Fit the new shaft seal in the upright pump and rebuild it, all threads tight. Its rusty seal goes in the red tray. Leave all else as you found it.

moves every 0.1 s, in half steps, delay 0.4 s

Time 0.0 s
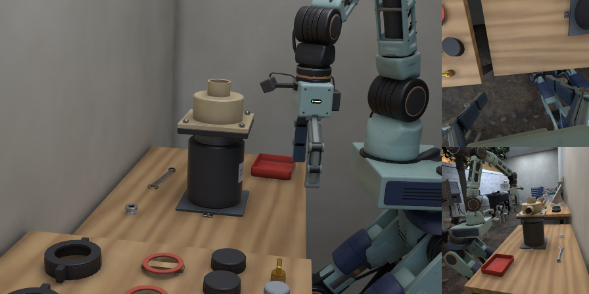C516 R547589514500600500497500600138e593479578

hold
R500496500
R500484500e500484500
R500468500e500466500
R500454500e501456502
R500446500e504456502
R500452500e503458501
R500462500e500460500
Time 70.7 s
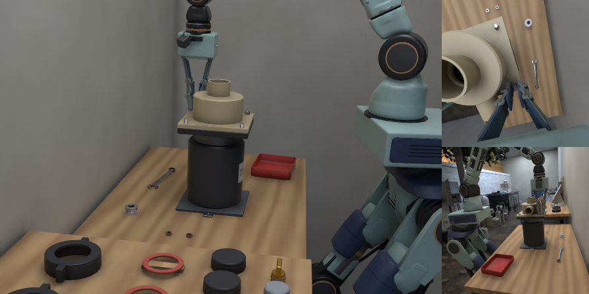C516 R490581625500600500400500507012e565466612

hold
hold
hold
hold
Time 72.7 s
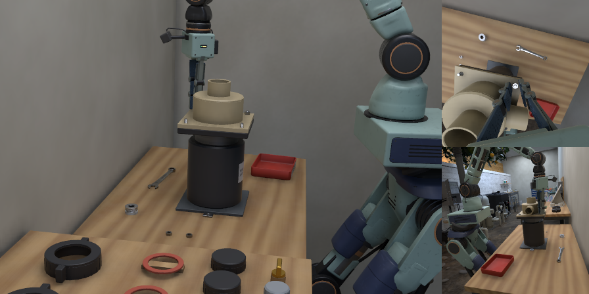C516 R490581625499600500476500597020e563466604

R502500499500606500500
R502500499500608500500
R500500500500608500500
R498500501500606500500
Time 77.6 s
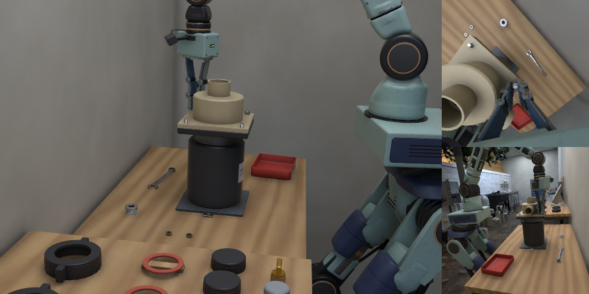C516 R490581625500600500416500555012e564466609

R500500500500438500508
R500500500500476500500
hold
R500500500500508500500
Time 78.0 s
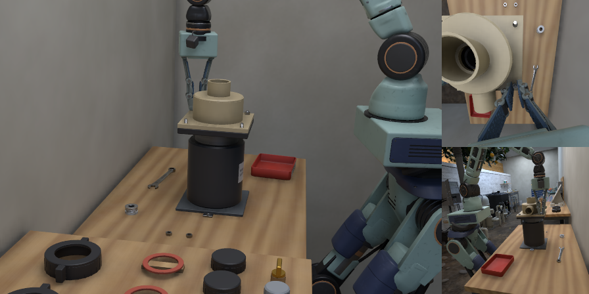C516 R490580625500600500403500478012e565466614

R500500500500546500500
R500500500500586500500
R499500498500602500500
R500500500500608500500
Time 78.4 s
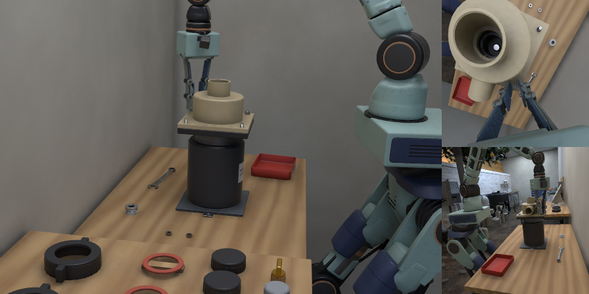C516 R490580625500600500413500451020e566466616

R500500500500608500500
R500500500500608500500
R500500500500606500500
R500498500500606500500
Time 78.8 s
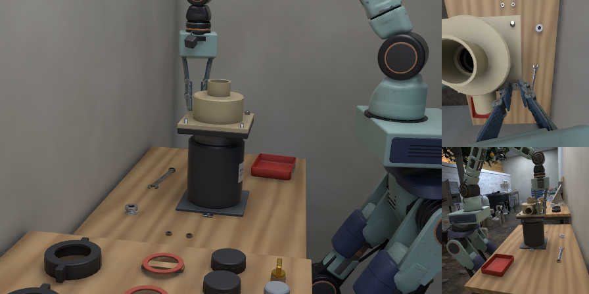C516 R490580625500600500400500501020e565466613

R500500500500608500500
R500500500500606500500
R500500500500608500500
R500500500500606500500e492502467
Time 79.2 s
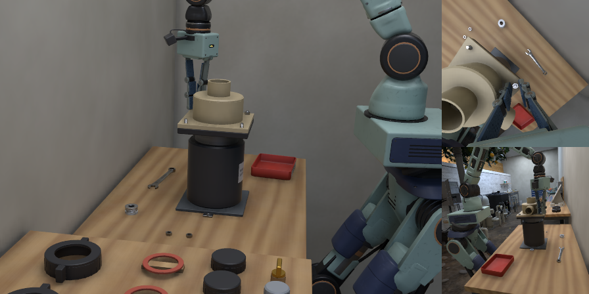C516 R490581625500600500432500573020e564466608

R500500500502606499500
R500500500502608499500
R501500502500608500500
R501500502500606500500
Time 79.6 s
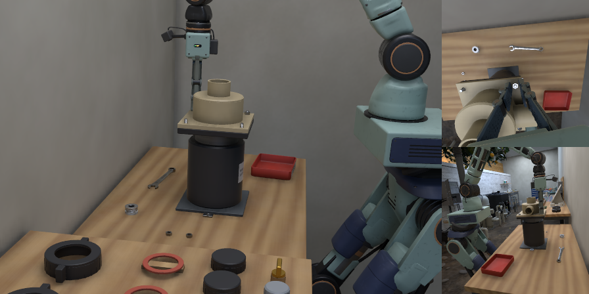C516 R490580625500600499507501600020e562466603

R500500500500608500500
R499500498501608502500
R500500500500608500500
R500500500500606500500
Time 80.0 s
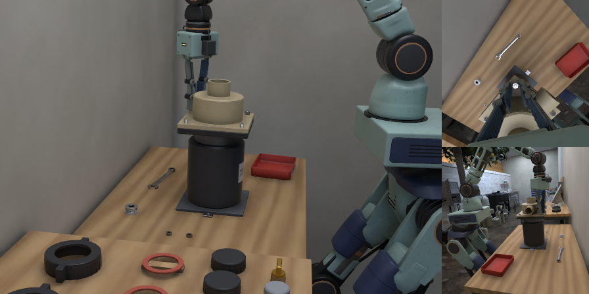C516 R490580625500600500576500565020e561467596

R500502500500606500500
R500500500500606500500
R501500502500608500500
R500500500500606500500
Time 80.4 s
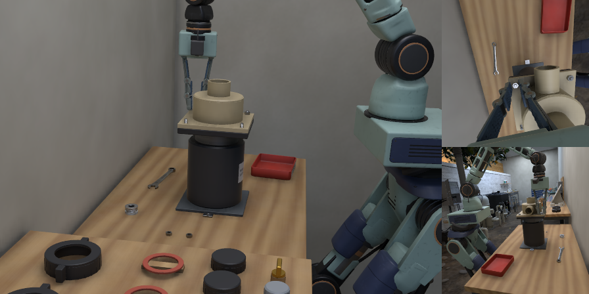C516 R490580625500600500599500489020e559468591

R500500500500606500500
R500500500502602499500
R500500500502564499500
R500500500500522500500
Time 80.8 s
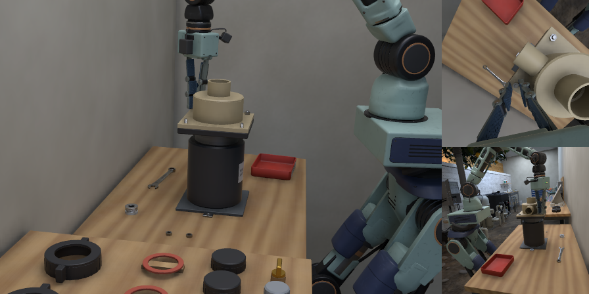C516 R490580625499600500561500421020e557470585

hold
R500500500
R499500498500498500480
hold
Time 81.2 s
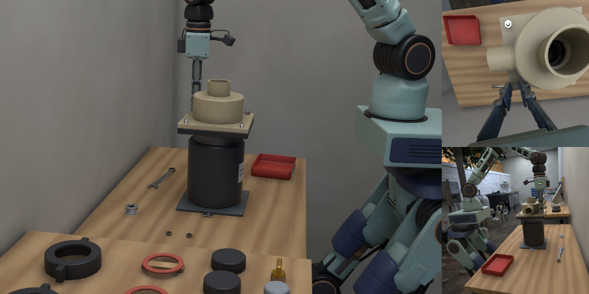C516 R490580625500600500499500400020e555473579

hold
hold
R501500502500492500500
R501500502500456500500
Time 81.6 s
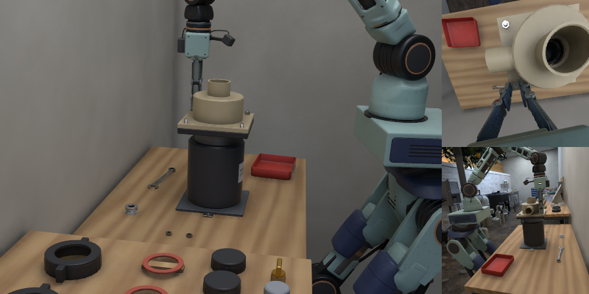C516 R490580625500600500498500400018e555473579

R501500502500416500500
R501500502500398500500
R501500502500394500500
R501500502500394500500
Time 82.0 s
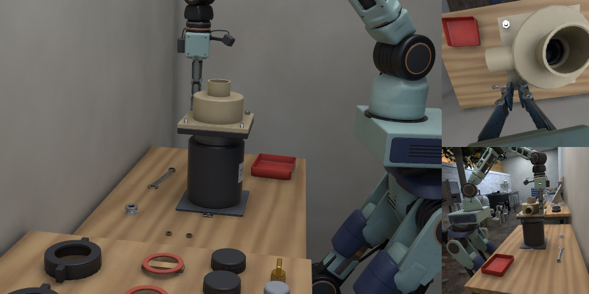C516 R490580625500600500500500400012e555473579

R501500502500392500500
R501500502500392500500
R501500502500392500500
R499500503499392498500
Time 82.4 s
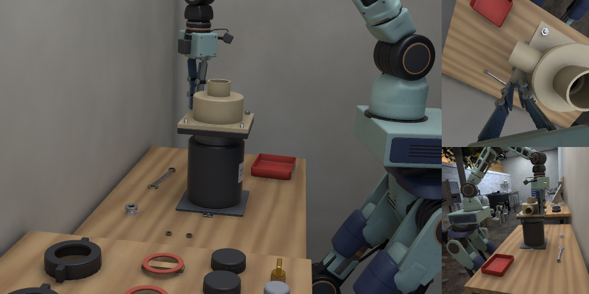C516 R490580625500600500565500424012e557470585

R499500503499392498500
R498500501500392500500
R498500501500392500500
R498500501500392500500
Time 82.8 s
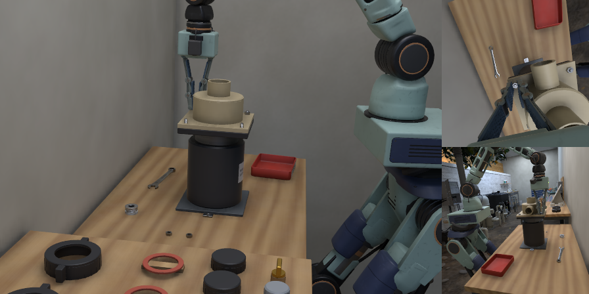C516 R490580625499600500600501494012e560467591

R498500501500394500500
R498500501500392500500
R498500501500392500500
R498500501500392500500
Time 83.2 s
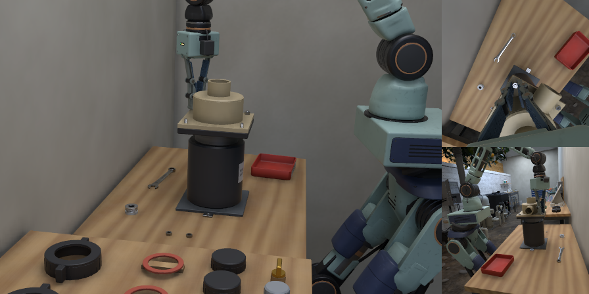C516 R490580625500600500573500568012e561467597

R498500501498392501500
R498500501498392501500
R500500500500394500500
R500500500500394500500
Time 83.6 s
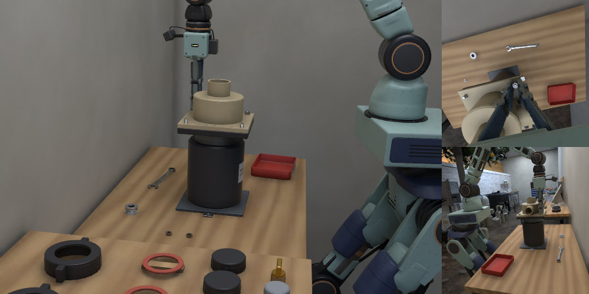C516 R490580625500600500502500600012e562466603

R500500500500394500500
R500500500500394500500
R500500500500392500500
R500500500500392500500
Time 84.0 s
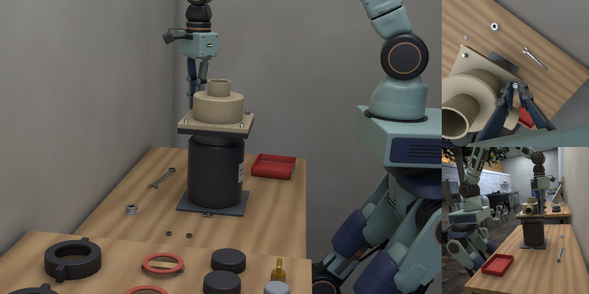C516 R490580625500600500429500570012e564466608

R500500500500402500510e502502515
R500500500500436500508
R499500498500476500500
hold
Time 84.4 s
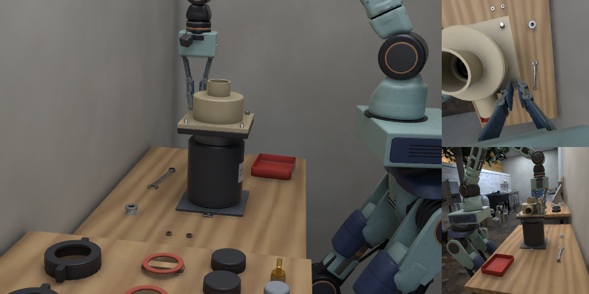C516 R490580625500600500400500497012e565466613

R500502500500508500500
R500502500500546500500
R500500500500586500500
R500498500500604500500
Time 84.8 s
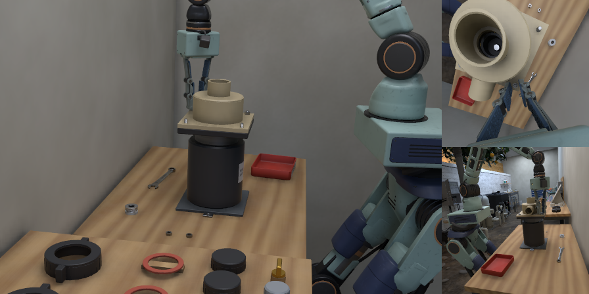C516 R490580625500600500413500451020e566466615

R500498500500606500500
R500500500500606500500
R500500500500606500500
R500500500500608500500
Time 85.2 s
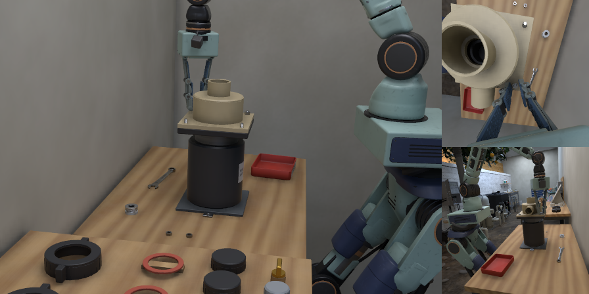C516 R490580625500600500402500483020e565466613

R500500500500606500500
R500500500500608500500
R500500500500608500500
R500500500500606500500
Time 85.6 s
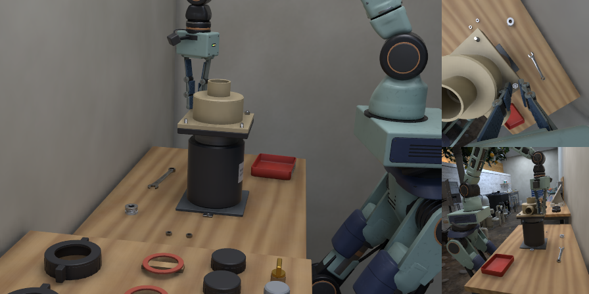C516 R490580625500600500420500559020e564466608

R500500500500606500500
R500500500500606500500
R500500500500608500500
R500500500500606500500
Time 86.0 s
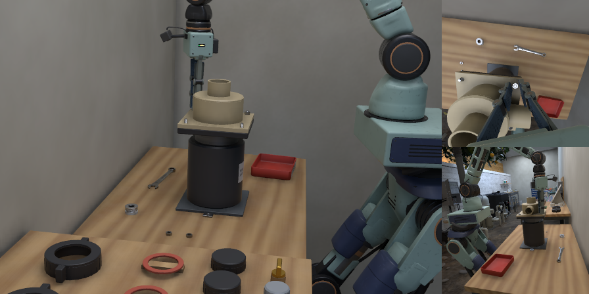C516 R490580625500600500487500599020e563466603

R500500500500606500500
R500500500500608500500
R500502500500606500500
R500500500500608500500
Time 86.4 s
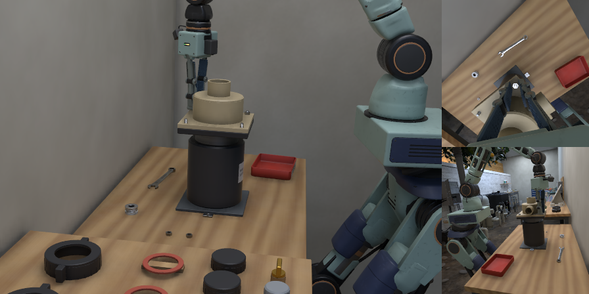C516 R490580625499600500562501578020e561466598

R500500500500608500500
R500500500500608500500
R500500500500606500500
R500500500500608500500
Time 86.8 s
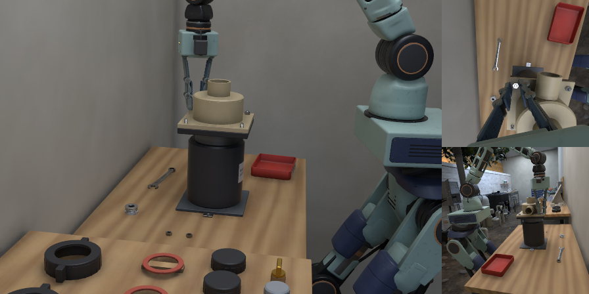C516 R490580625499600500599501510020e560467593

R502500499500608500500
R500500500500608500500e486518462
R500500500500598500500
R499500498502562499500
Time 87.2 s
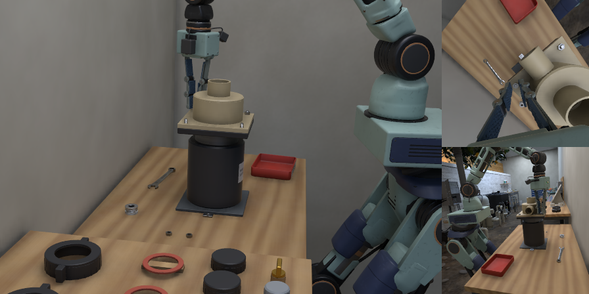C516 R490580625499600500576500435020e558469587

hold
R500500500500502500500
hold
R501500502500500500480
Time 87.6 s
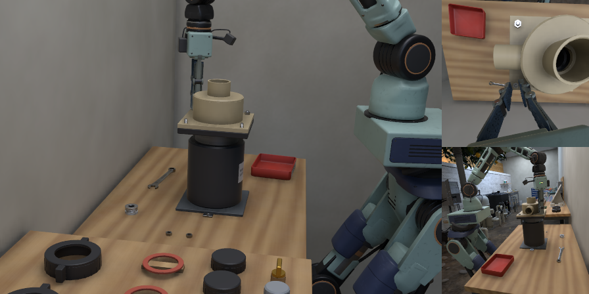C516 R490580625499600500507500400020e555472580

R500500500
hold
R498500501
R498500501500492500500
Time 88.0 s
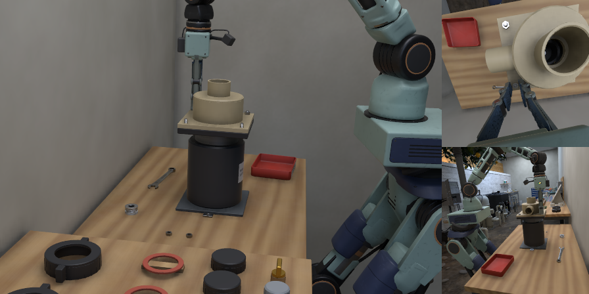C516 R490580625500600500498500400020e555473579

R498500501500456500500
R498500501500418500500
R498500501500400500500
R500500500500394500500
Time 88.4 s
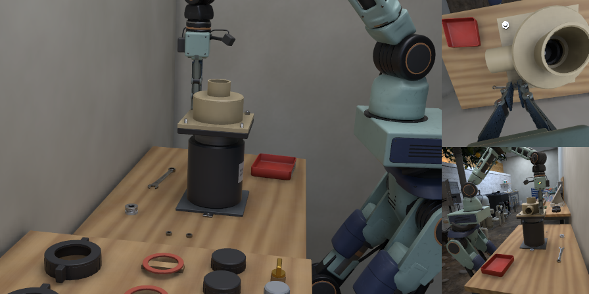C516 R490580625500600500498500400013e555473579

R500500500500396500500
R500500500498394501500
R500500500498398501500
R500500500500396500500
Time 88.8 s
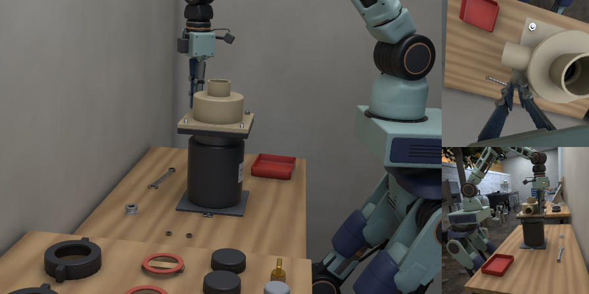C516 R490580625500600500547500412012e557471583

R500500500499394498500
R500500500499398498500
R500500500500398500500
R500500500500398500500
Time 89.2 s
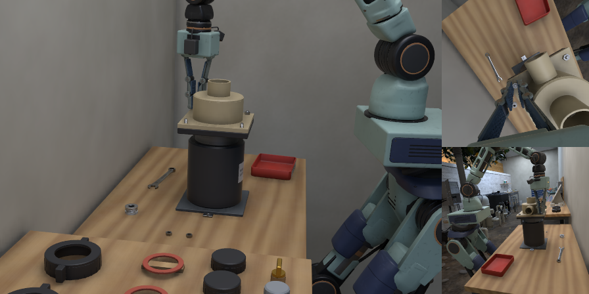C516 R490580625499600500595501470012e559468589

R500500500500396500500
R500500500500396500500
R500500500500394500500
R500500500500396500500
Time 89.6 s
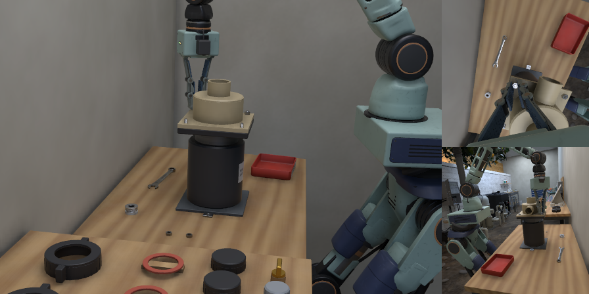C516 R490580625500600500589500546012e561467595

R500500500500398500500
R500500500500396500500
R500500500500394500500
R500500500500394500500
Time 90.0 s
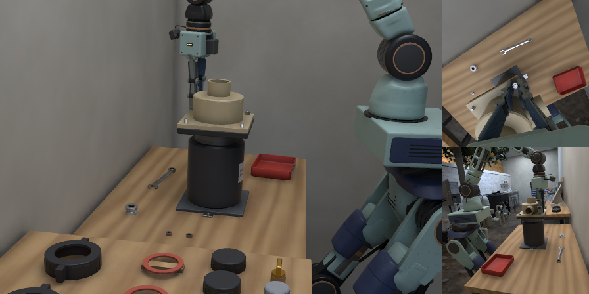C516 R490580625499600500530500595012e562466600

R500500500500398500500
R500500500500398500500
R500500500500396500500
R500498500500404500500
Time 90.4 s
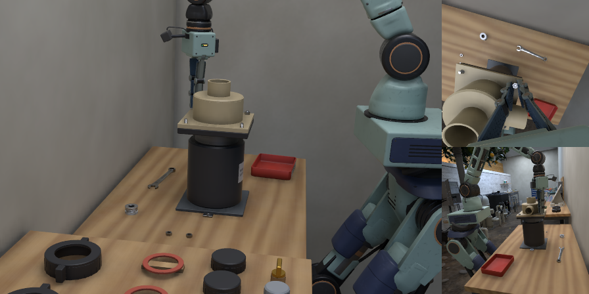C516 R490580625499600500454500589012e564465605

R500490500500440500500
R500478500500482500500
R499462503500508500500
R501454509500520500500
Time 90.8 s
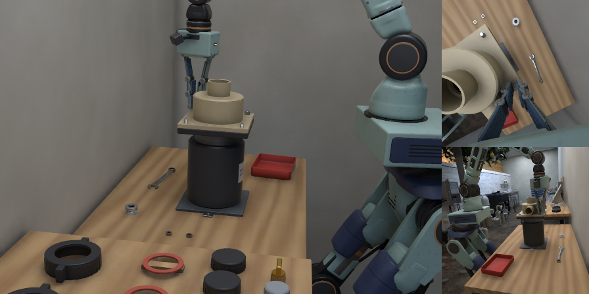C516 R490580625499600500405499532012e565466610

R501454521500526500500
R502460531499532498500
R503478545499536498500
R503494556500538500500
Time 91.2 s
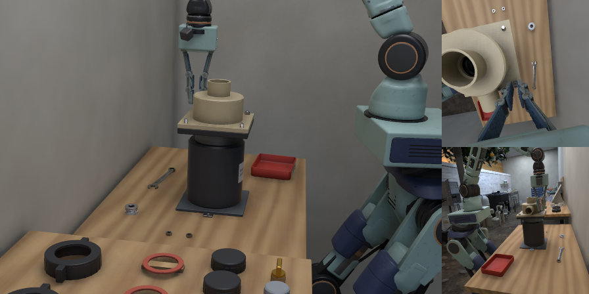C516 R490575625499600500400499509012e567464611

R505516570500538500500
R507530578502536499500
R507542578502536499500
R508548575501538502500
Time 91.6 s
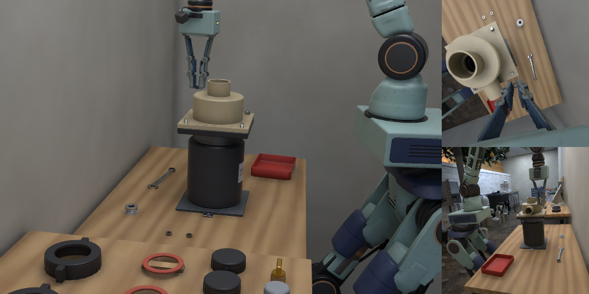C516 R491567632500600499405500531012e569463612

R510554571501538502500
R516556565500536500500
R524562556500536500500
R534568545501536502500
